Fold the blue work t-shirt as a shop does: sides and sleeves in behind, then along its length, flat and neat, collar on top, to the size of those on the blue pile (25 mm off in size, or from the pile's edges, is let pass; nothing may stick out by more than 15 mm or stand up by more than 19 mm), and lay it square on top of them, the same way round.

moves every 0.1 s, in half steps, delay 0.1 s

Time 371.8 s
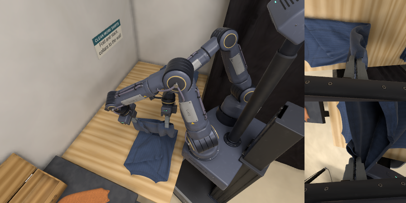C548 R509685369495589454526545585003e575593425 L467685381527594523527470591003e517587356

R486538449490498499500 L486538447506500494500
R488538453492498499500 L488538451
R488542453494498498500 L488540451504502496500
R489540457494498498500 L490540455504502496500
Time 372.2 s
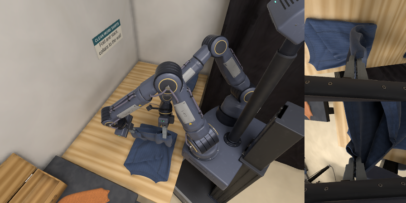C548 R506694359497586449525550583003e566599422 L464694370530592526527466590003e509590356

R491540459494498498500 L489540457504500496500
R491540463496498498500 L491540463502500496500
R493540463496496498500 L491538463502502496500
R493540465496496498500 L491538465502502496500
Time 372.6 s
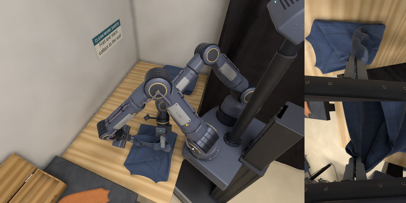C548 R503703350500585447525552582003e558606418 L461703361533590528526462589003e500596357

R493540467496498498500 L493538465
R492536471496498498500 L494538469502500498500
R494538471496498498500 L494538469504500498500
R494536473496498498500 L494536473504502496500
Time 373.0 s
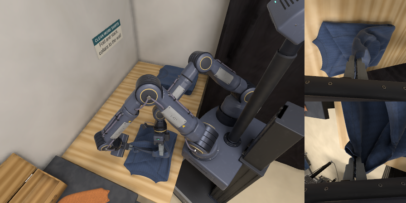C548 R502710344503583445524553581003e551614414 L459710355535589530526460588003e491602356

R496534476496498498500 L494534475e466536501
R496532478 L496532476502500498500
R498532480498498498500 L496530478502500498500
R498532480498498498500 L498530478
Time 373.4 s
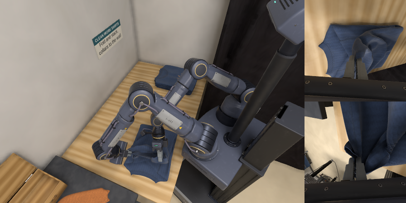C548 R500718339505582443524555580003e546622411 L458718350537587531526458587003e484609355

R497530482 L495528482500502498500
R497526484496500500500 L497528484
R497524484 L497524486502500498500
R499514492498500500500 L501514490
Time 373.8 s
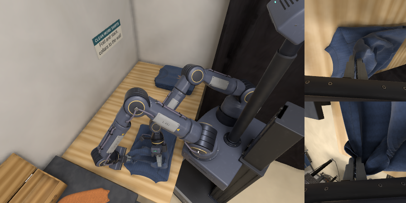C548 R499724335507581442524555580003e543628408 L456724346539586531526457586003e479615354

hold
hold
hold
hold
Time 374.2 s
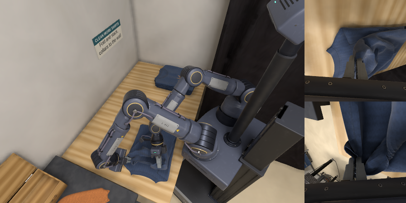C548 R498726334507581441524556579003e542630408 L456726344539586532525456586003e478617353

hold
R504498500
L504496502
hold
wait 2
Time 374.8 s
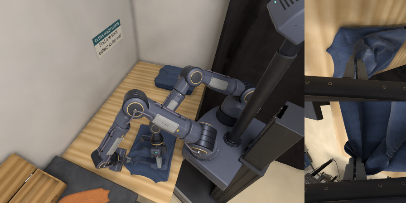C548 R499726334507581441524556579003e542630408 L456726345539586532526456586003e478617353

R502504498 L502504498
R502510496500498498500 L500510494
R501518490 L499518490502500498500
R499524486500498498500 L499524486
R497530484 L499528484
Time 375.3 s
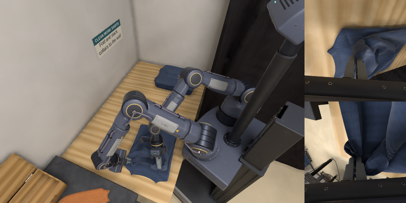C548 R499728333508581441524555580003e541632407 L456728344540586533525456586003e477619352

R497532484500498498500 L497530484502500500500
R499530484 L497528486
R499526486500500498500 L499526486502500500500
R499518490 L499520488502500500500e486526497
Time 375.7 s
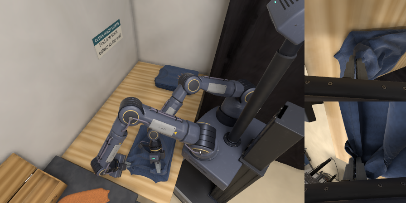C548 R498735330510581442524555580003e539639403 L455735340541585534525454585003e473625350

R501514492 L501514492
hold
R504502498500498500500
hold
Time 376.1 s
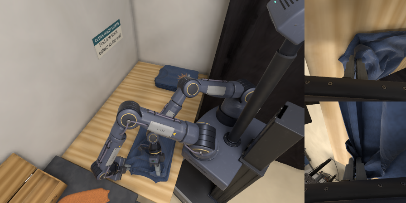C548 R497738328511581442524555580003e538642401 L455738339541584535525453585003e471628349

hold
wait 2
R502498498500500500521 L502498500500500500520
hold
hold
